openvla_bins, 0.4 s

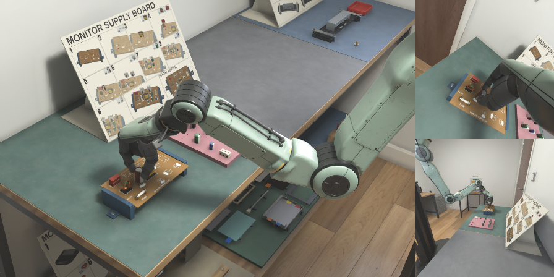R -159 71 1222, -6 80 60, -81 -39 43, 6, tips 20 39 148, 21 74 150, 8 55 76, -13 52 67. Camera 876, 6 -80 -59

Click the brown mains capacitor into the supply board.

129 129 128 132 125 127 0 128 128 128 128 128 128 128 128 128 128 128 128
